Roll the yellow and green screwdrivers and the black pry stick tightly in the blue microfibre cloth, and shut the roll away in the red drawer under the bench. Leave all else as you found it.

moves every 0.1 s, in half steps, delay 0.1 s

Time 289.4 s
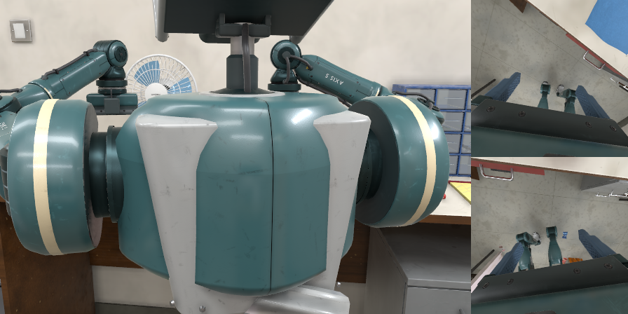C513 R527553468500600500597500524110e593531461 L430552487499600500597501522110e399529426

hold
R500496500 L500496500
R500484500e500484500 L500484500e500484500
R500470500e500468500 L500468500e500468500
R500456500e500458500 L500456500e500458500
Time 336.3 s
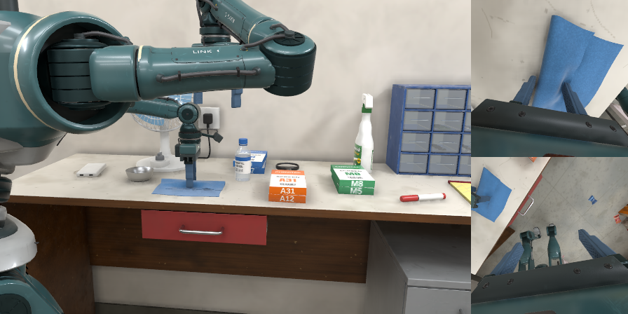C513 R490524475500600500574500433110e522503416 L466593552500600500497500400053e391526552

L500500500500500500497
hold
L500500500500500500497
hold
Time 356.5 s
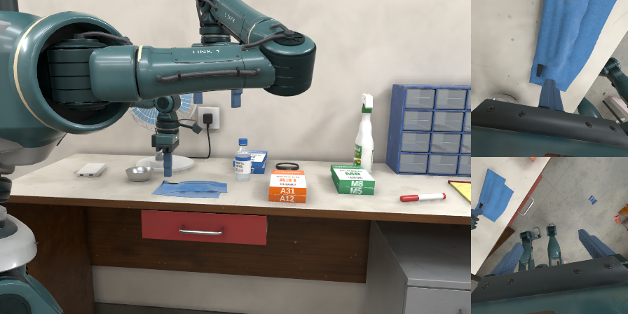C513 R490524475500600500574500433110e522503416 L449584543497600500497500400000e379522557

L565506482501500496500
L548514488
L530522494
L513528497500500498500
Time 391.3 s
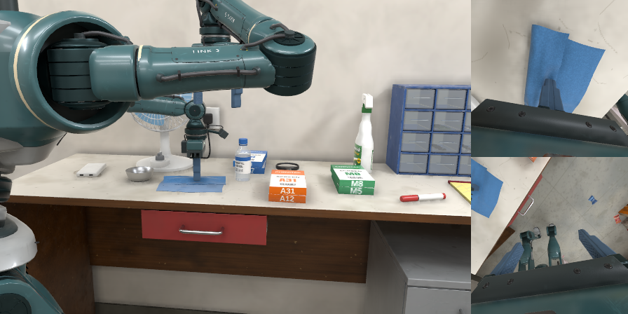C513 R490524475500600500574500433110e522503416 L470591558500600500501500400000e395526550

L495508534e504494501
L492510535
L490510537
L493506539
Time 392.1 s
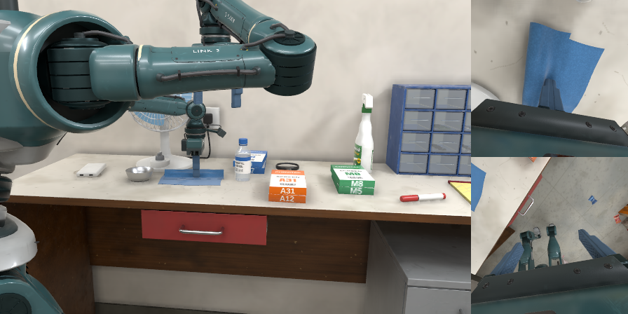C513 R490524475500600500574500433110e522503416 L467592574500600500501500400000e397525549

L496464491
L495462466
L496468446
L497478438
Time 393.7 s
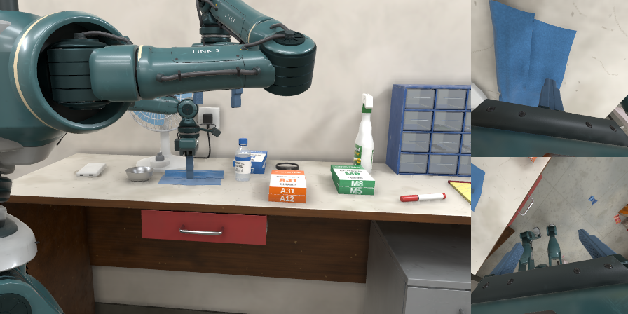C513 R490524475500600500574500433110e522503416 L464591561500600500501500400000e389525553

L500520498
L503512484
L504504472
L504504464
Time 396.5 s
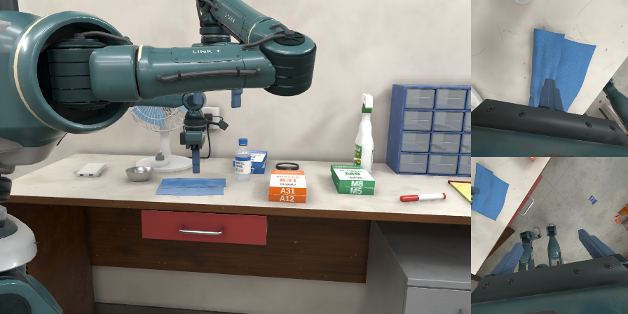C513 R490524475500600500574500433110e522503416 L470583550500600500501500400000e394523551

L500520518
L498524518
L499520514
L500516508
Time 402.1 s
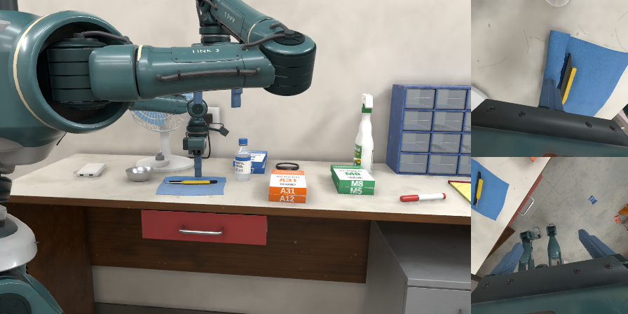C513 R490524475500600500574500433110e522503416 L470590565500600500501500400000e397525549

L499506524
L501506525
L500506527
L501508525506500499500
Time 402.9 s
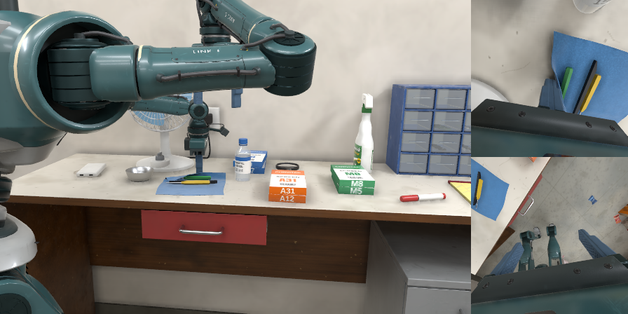C513 R490524475500600500574500433110e522503416 L470592576500599511500511401000e399525548

L500502527518500500500
L500488520511500498500
L499474512504500499526e496480507
L497464493494500501500
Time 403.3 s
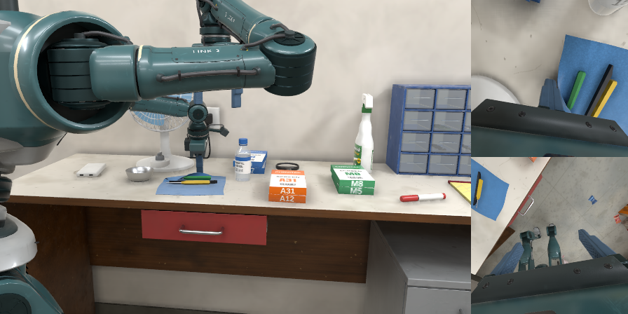C513 R490524475500600500574500433110e522503416 L469592581500598522500522402000e398524548

L496464472485500501500
L494468454480500500500
L490476443476500499500
L491482449478500499500
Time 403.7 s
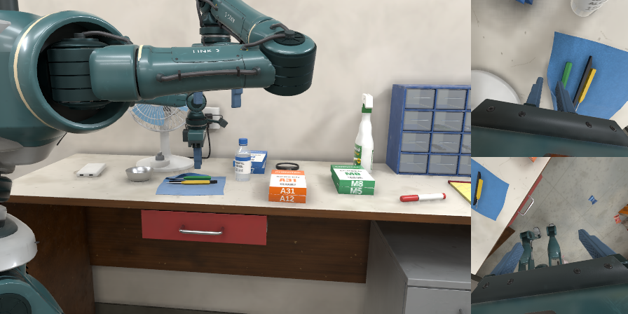C513 R490524475500600500574500433110e522503416 L468583574500599511500511401026e396520550

L492486461482500500500
L497492477489500502500
hold
hold
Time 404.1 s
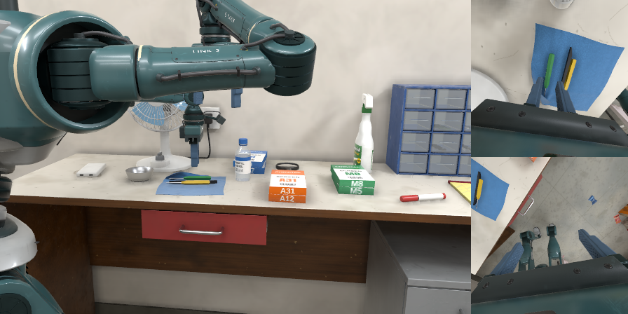C513 R490524475500600500574500433110e522503416 L467581567500600500500500400026e393520552

hold
hold
L502518500500496500497
L502534500500492500497
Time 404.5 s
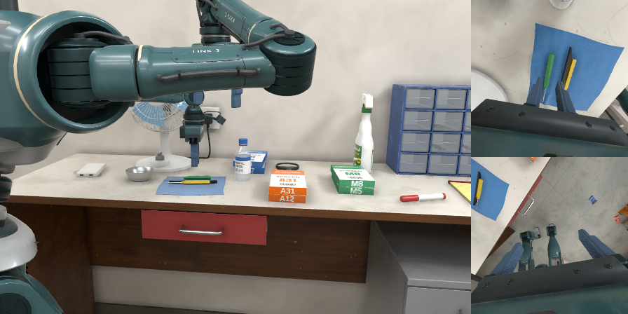C513 R490524475500600500574500433110e522503416 L467581567500600500501500400026e393520552

L502538502500492500500
L503530503
L502524500500498500500
L500522500
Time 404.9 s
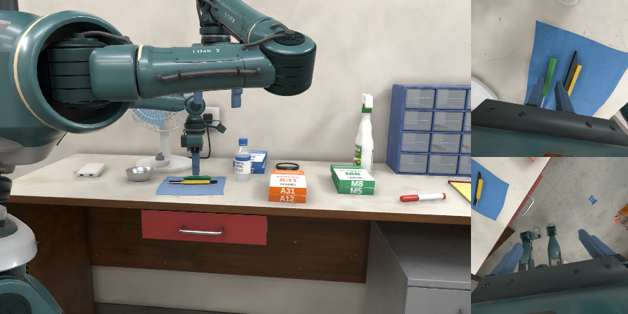C513 R490524475500600500574500433110e522503416 L468588567500600500505500400023e395524550

L500520500
L500518500
L500510500
hold
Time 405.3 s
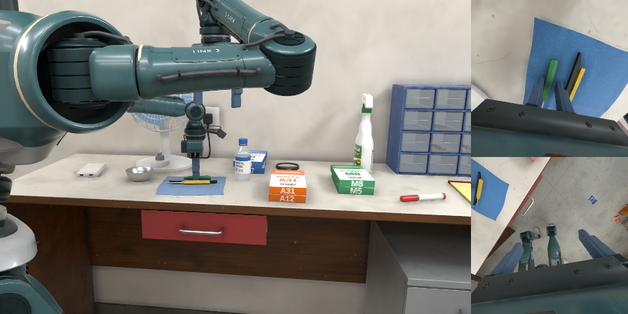C513 R490524475500600500574500433110e522503416 L468593567500600500506500400023e395526549

hold
L500500500500500500495
hold
L500500500500500500495
L500500500500500500495
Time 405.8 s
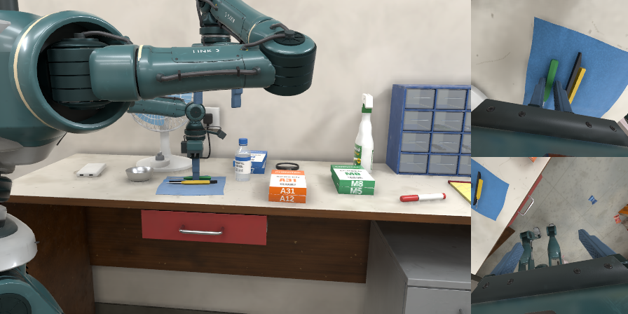C513 R490524475500600500574500433110e522503416 L468593567500600500506500400018e395526549

L500500500500500500495
hold
L500500500500500500496
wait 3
L500484498496500499500
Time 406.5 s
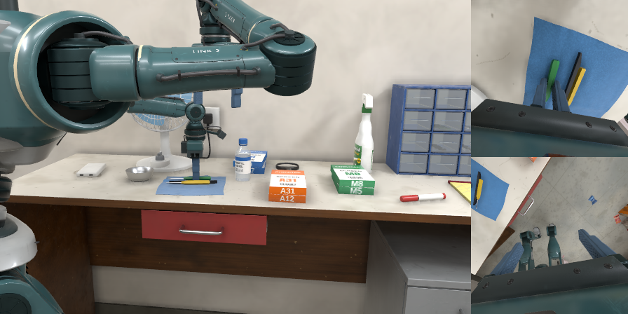C513 R490524475500600500574500433110e522503416 L468593567500600500506500400013e395526549

L501472494490500500500
L499472485482500498500e503488505
L499480475478500499500e500492502
L499488469476500499500
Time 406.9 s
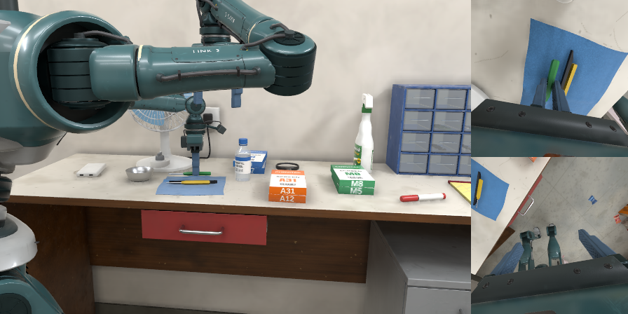C513 R490524475500600500574500433110e522503416 L468588565501600490506490401013e395525550

L499496465474500498500
L499500467476500499500
L500500471480500500500
L500500484488500499500
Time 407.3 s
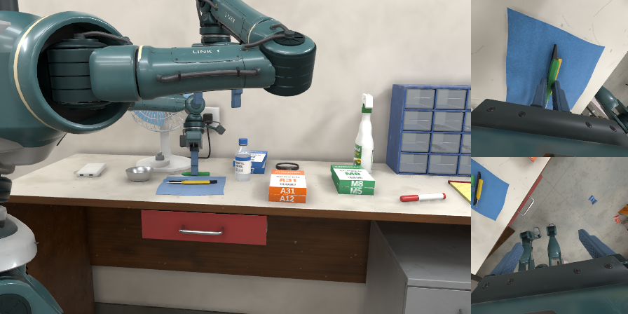C513 R490524475500600500574500433110e522503416 L468587559502597474505474403013e395526549

hold
hold
hold
L500508500
L500516500
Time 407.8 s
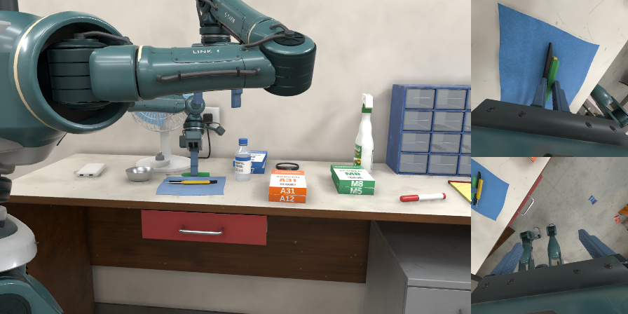C513 R490524475500600500574500433110e522503416 L468587556502595469505469405013e395527549

L500518500
L500512502
hold
L500502500
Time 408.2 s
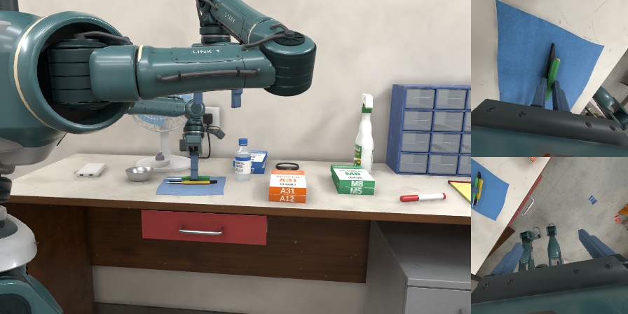C513 R490524475500600500574500433110e522503416 L468590557502595469505469405013e396528548

hold
hold
hold
L500502500500500500510
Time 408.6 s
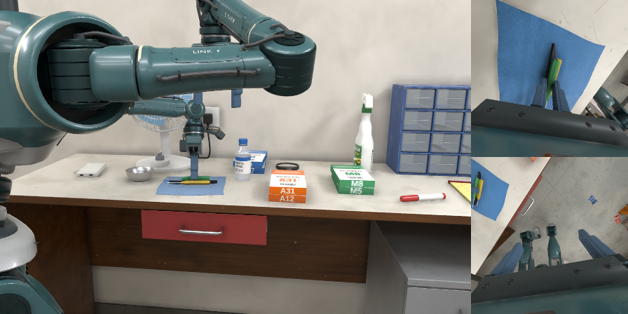C513 R490524475500600500574500433110e522503416 L468590557502595469505469405013e396528548

L498502500500500500505
hold
L500500500
hold
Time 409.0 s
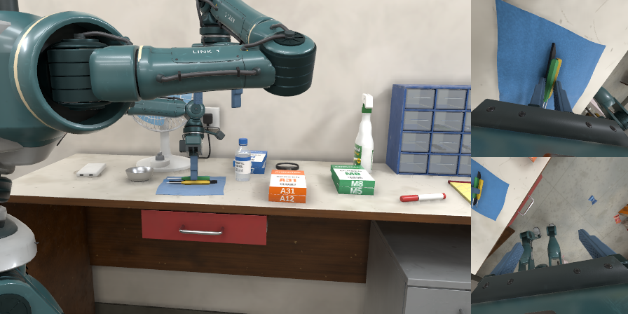C513 R490524475500600500574500433110e522503416 L467591557502595469505469405018e396529548

hold
hold
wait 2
L500496500
L500492500
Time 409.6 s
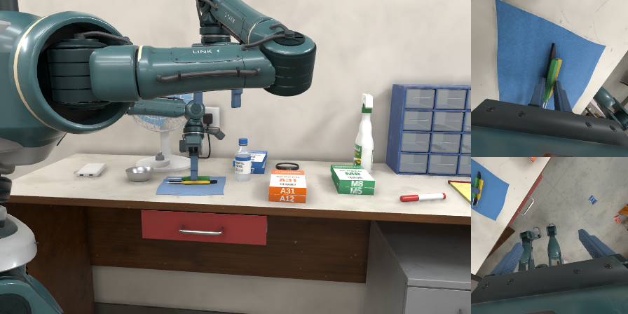C513 R490524475500600500574500433110e522503416 L467591556502595469505469405018e396529548

L500488500
L500488500
L499482504506500501500
L500476510510500500503
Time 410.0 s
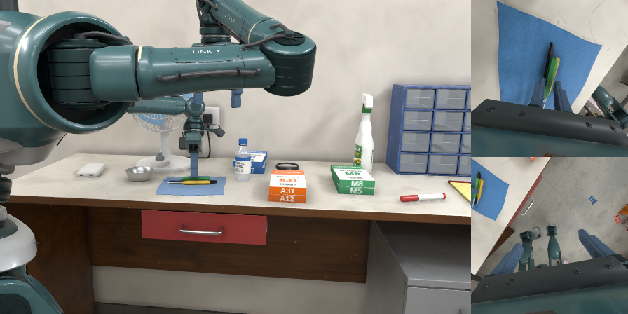C513 R490524475500600500574500433110e522503416 L467589556502595469505469405018e395528549

L499478522516500501500
L496484538520500502500
L494486548522500501500
L493490552522500501500
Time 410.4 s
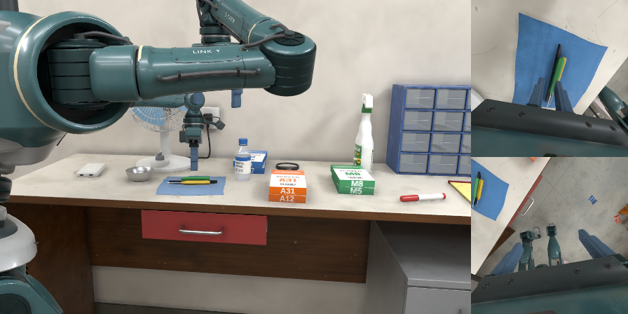C513 R490524475500600500574500433110e522503416 L467584563501598482506482402021e394524550

L493498552520500500500
L494506548518500502500
L495510542514500501500
L497510532510500500500e502494498
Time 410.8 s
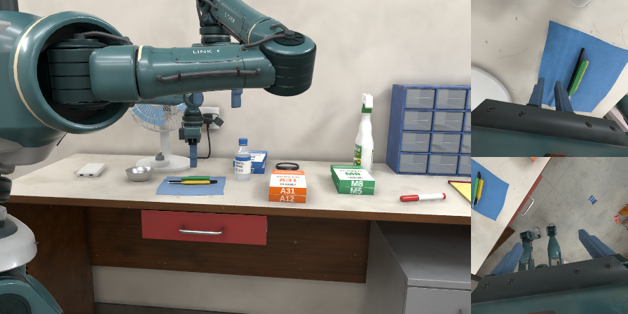C513 R490524475500600500574500433110e522503416 L465584573500600497506497400021e394522551

L496506520e502494500
hold
hold
hold
L503518503
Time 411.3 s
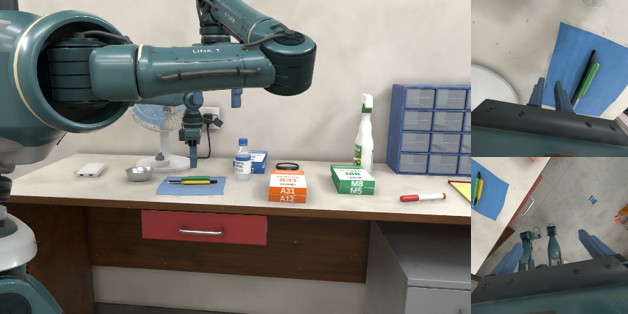C513 R490524475500600500574500433110e522503416 L465585577500600500506500400021e394521551

L507534506
L508538502
L505532497
L500524498498500500500
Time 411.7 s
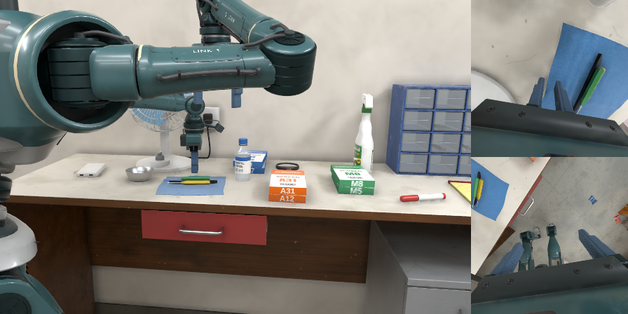C513 R490524475500600500574500433110e522503416 L466590578500600500506500400021e397524549

L500518500
hold
hold
L500506500
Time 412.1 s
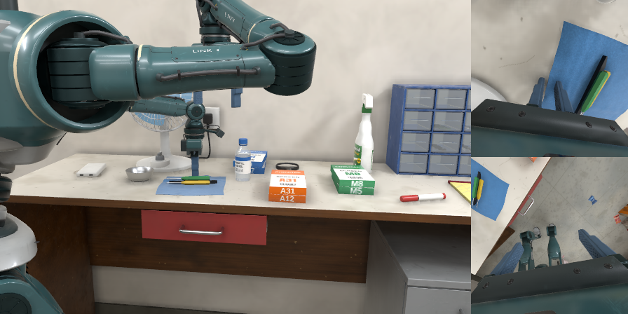C513 R490524475500600500574500433110e522503416 L466594577500600499506499400021e398526548

hold
L500504500500500500495
hold
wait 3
L498506500502500500495
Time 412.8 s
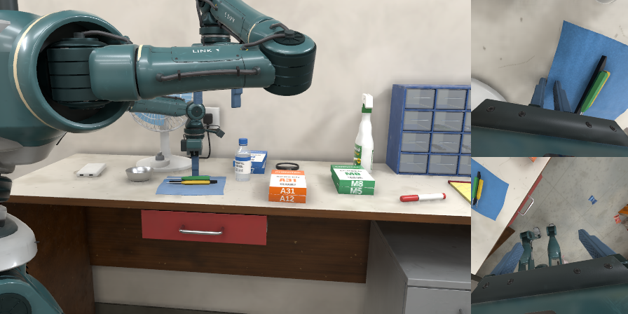C513 R490524475500600500574500433110e522503416 L466594577500600499506499400017e398526548

hold
L498506502500500500497
hold
L498506500500500502497
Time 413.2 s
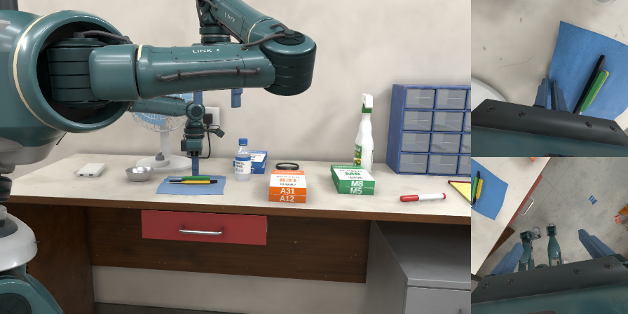C513 R490524475500600500574500433110e522503416 L466593577500600499506499400008e398526548

hold
hold
hold
L498506502500500500497
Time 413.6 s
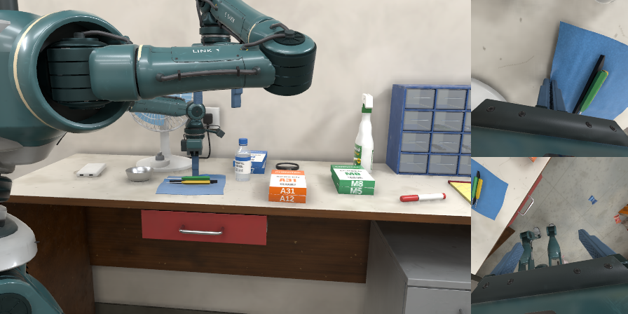C513 R490524475500600500574500433110e522503416 L466593577500600499506499400003e398526548

hold
L498506502
hold
hold
L499496496504500501505
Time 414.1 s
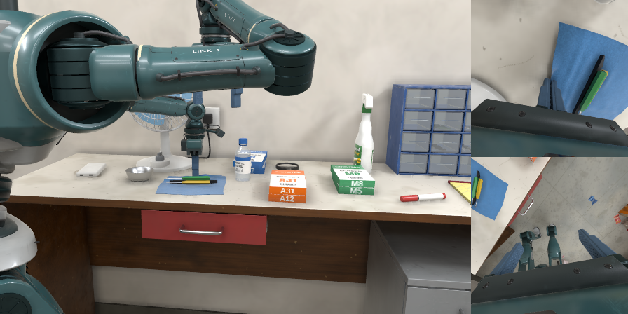C513 R490524475500600500574500433110e522503416 L466593577500600499506499400002e398526548

L499484487508500500500
L500474482510500500500
L501470478510500500500
L502474474512500501500
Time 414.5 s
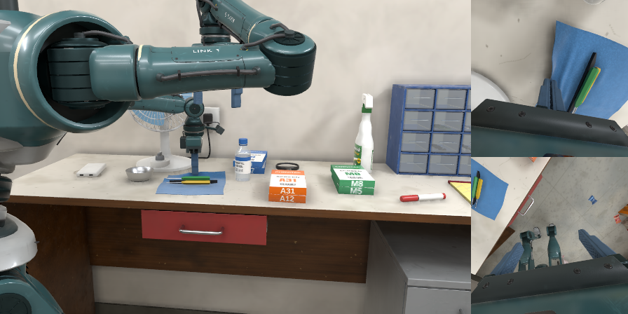C513 R490524475500600500574500433110e522503416 L466590574500600505505505400002e395524550

L500476471516500501500e492482510
L501480469518500502500e496480507
L501484467518498502500
L501488466518498502500
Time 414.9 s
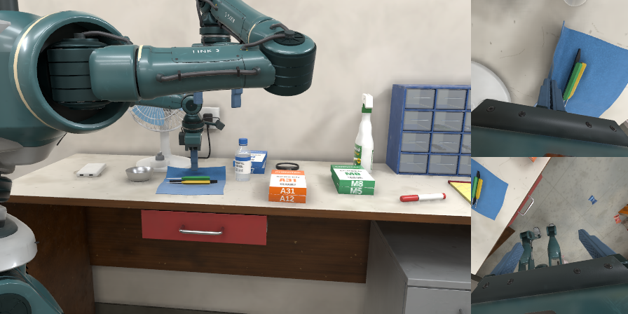C513 R490524475500600500574500433110e522503416 L466585568499598517506517402002e392521552

L504494464518500502500
L504496464520502500500
L502498464520500500500
L501502466518500502500
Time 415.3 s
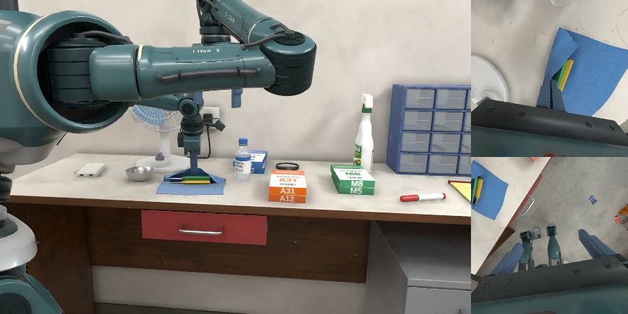C513 R490524475500600500574500433110e522503416 L467583560499595532506532405002e393519552

L503504468518500502500
L503506470516500501500
L500508471514500501500
L500510473514500501500
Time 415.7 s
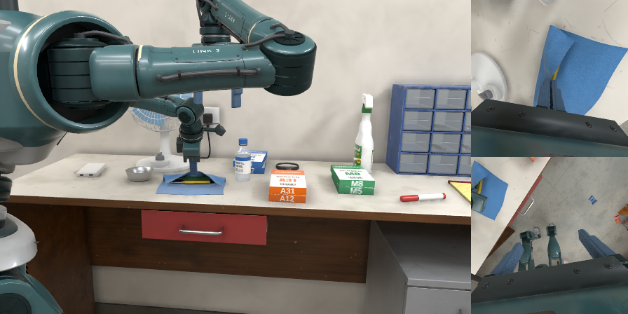C513 R490524475500600500574500433110e522503416 L468584553498590544505544410002e397520550

L501508476514500501500
L501504484
hold
L500502500500500500500
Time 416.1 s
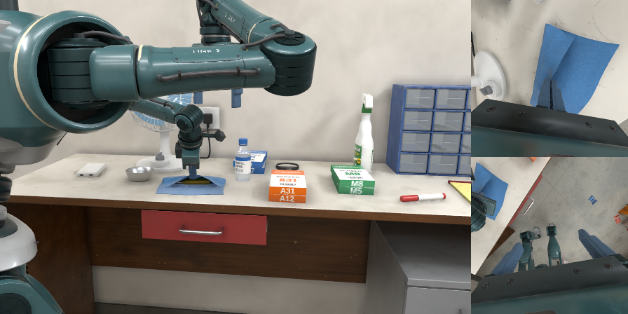C513 R490524475500600500574500433110e522503416 L468586549497586551505551414002e400521548

hold
hold
hold
L500504492504500501500
L502508482508500502500
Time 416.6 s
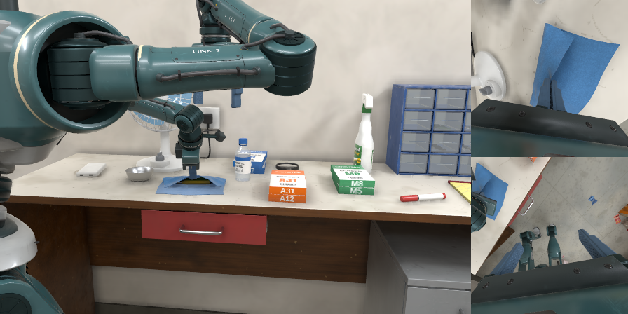C513 R490524475500600500574500433110e522503416 L468586549497586551505551414002e401521548

L500510480508500500500
L500510482506500499500
L500506490
L501502496
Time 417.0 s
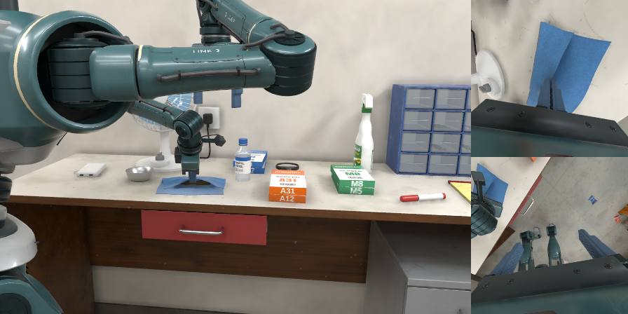C513 R490524475500600500574500433110e522503416 L468588545497583555505555417002e403523546

hold
hold
hold
hold
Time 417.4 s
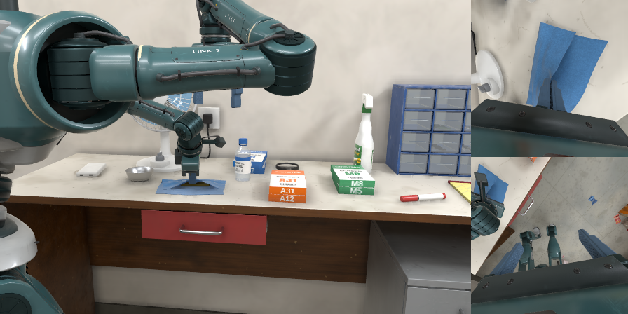C513 R490524475500600500574500433110e522503416 L468588545497583555505555417002e403523545

L500500500500500500511
hold
hold
hold
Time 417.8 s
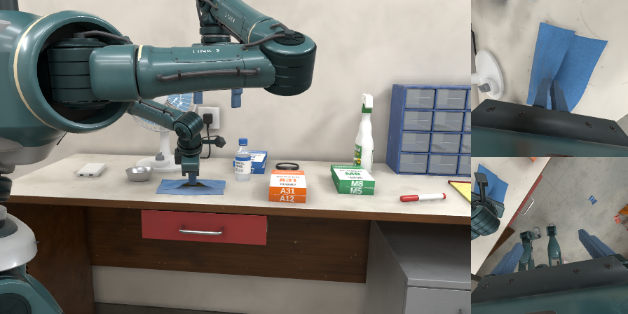C513 R490524475500600500574500433110e522503416 L468588545497583555505555417013e403523545

L500492498498500502540
L502476492488500499540
L501468496474500498536e477478520
L501480515462500498500
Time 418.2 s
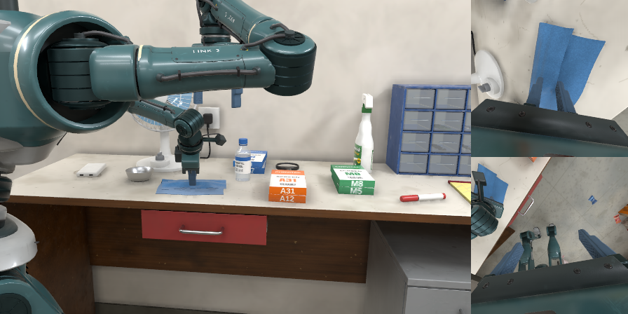C513 R490524475500600500574500433110e522503416 L468586544497585552505552415031e403522546

L503492531453500498500
L502500539449500497500
L502500537452500496500
L501502531462500498500
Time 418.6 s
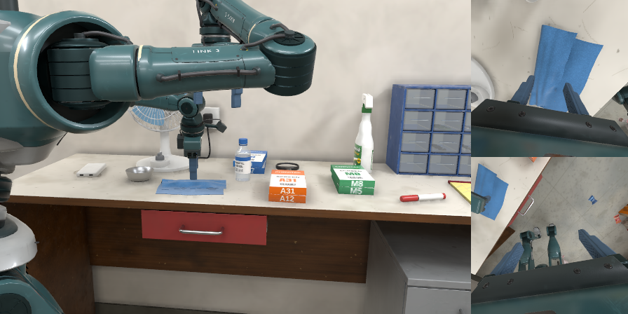C513 R490524475500600500574500433110e522503416 L468583549498598521506521402058e395521551

L501502523474500498500
L502500511486500499500
L500500502496500499500
hold
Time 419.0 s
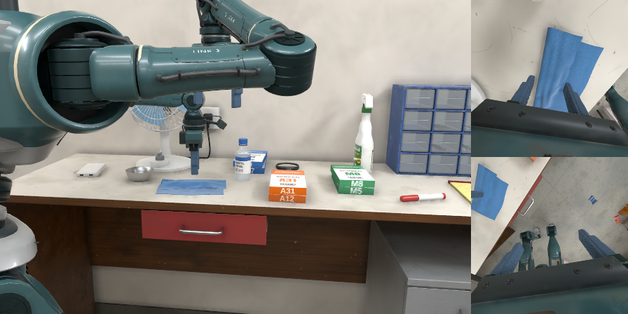C513 R490524475500600500574500433110e522503416 L469583554500600500506500400058e393522551

hold
L500520500506500501500
L500538500508500502500
L500542500508500500500
